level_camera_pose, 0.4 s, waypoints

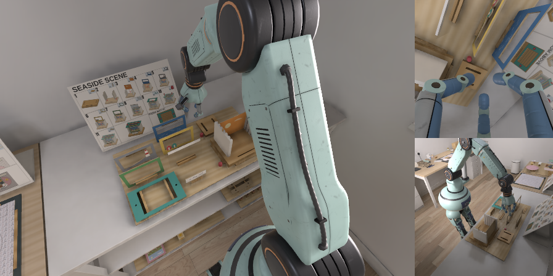R -58 564 580, -9 98 16, -48 -18 86, 34, tips 0 -25 147, 22 12 147, -22 13 147. Base. Head -30 52. Camera 756, 0 79 61, 100 0 0
R486641395491598516452482586034t500500500i500500500m500500500 B500500500 E500500

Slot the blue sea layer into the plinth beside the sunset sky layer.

R461646395490598516452481586034
